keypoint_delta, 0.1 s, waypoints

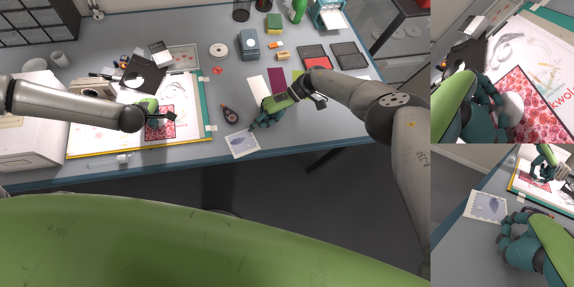R 184 694 369, -14 94 -32, -98 -17 -9, 0, tips 32 78 94, 29 110 122, 6 40 64, -10 38 59, -22 37 55. L -208 681 389, 1 100 1, 4 1 -100, 5, tips 17 -33 106, 18 -61 108, 6 -44 74, -10 -40 66, -22 -39 59. Camera 681, 0 92 40, 100 0 0

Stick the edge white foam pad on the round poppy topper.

R499504499504502501504502501t500500500i497491503m500500500r500500500l501500501 L501500500499500496498500505t500500501i499501499m500500499r500501499l500500500
